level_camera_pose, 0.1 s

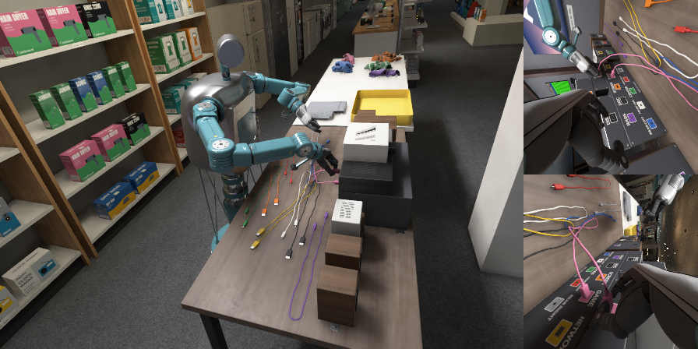R 220 656 1032, 60 77 -23, 32 3 95, 6, tips 23 31 107, 18 60 108, 6 45 63. L 203 611 1347, 75 66 4, -5 -1 100, 32, tips 15 -14 109, 15 -79 110, 6 -44 74. Base. Camera 830, -6 52 85, 99 12 0
R555664508560577477532503595006t500500500i500500500m500500500 L551653587575566504495499600032t500500500i500500500m500500500 B500500500

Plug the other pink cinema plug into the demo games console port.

R555665508559577475532506595000t500522487i505479486 L548653573581558492509500600033t500500501m500500499
